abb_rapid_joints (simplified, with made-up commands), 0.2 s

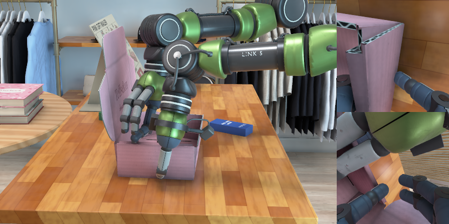R joints -33 7 83 7 -80 -36, 487 133 102, 29 73 -62, 23 58 79, 13, tips 0 -14 145, 12 16 147, -12 16 146. L joints -15 -9 93 -24 -79 -69, 431 137 20, 19 -31 -93, 6 95 -31, 6, tips 0 9 144, 12 -12 146, -12 -15 145. Torso joints 755. Base. Camera 370 1125 422, 4 -96 -27, -100 -5 0
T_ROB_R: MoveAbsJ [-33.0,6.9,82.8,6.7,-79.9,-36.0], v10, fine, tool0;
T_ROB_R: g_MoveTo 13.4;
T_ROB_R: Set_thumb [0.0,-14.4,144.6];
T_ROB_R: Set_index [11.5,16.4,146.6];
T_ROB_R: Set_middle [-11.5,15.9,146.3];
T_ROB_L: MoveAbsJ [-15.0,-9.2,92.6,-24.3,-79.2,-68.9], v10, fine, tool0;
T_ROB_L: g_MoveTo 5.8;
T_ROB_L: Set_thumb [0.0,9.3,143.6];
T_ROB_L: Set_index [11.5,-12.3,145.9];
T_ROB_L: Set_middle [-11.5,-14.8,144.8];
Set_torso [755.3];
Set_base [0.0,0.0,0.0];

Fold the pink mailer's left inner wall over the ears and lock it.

T_ROB_R: MoveAbsJ [-33.0,7.4,79.5,6.7,-77.2,-36.3], v80, fine, tool0;
T_ROB_R: g_MoveTo 16.3;
T_ROB_R: Set_thumb [0.0,-16.8,145.5];
T_ROB_R: Set_index [11.5,15.9,146.9];
T_ROB_R: Set_middle [-11.5,15.5,146.2];
T_ROB_L: MoveAbsJ [-14.8,-9.1,92.4,-24.2,-79.1,-69.1], v10, fine, tool0;
T_ROB_L: g_MoveTo 0.0;
T_ROB_L: Set_thumb [0.0,4.9,142.1];
T_ROB_L: Set_index [11.5,-5.3,143.2];
T_ROB_L: Set_middle [-11.5,-11.2,143.2];
